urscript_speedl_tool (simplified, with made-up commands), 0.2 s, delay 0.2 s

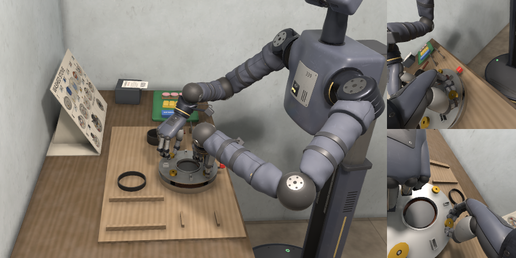R -34 805 1273, 0 100 0, -71 0 -71, 19, tips 15 31 124, 24 65 125, 6 65 125, -10 42 59, -22 41 54. L 89 805 1174, 0 100 0, -9 0 -100, 17, tips 17 -31 124, 23 -62 124, 7 -64 125, -10 -42 57, -22 -41 51. Base. Camera 1732, 3 48 87, 100 -5 0

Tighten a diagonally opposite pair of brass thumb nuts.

right: speedl(in_tool([-0.002, -0.002, 0.000, 0.01, 0.00, -1.87]), a=5)
right: rq_move(191)
right: set_thumb([-0.007, -0.027, 0.005])
right: set_index([-0.001, 0.021, 0.003])
right: set_middle([0.000, 0.018, 0.003])
right: set_ring([0.000, 0.000, 0.000])
right: set_little([0.000, 0.000, 0.000])
left: speedl(in_tool([0.004, 0.002, 0.004, -0.03, 0.01, -1.73]), a=5)
left: rq_move(199)
left: set_thumb([0.005, 0.021, 0.005])
left: set_index([0.001, -0.020, 0.002])
left: set_middle([0.001, -0.018, 0.006])
left: set_ring([0.000, 0.000, 0.000])
left: set_little([0.000, 0.000, 0.000])
set_base([0.000, 0.000, 0.00])
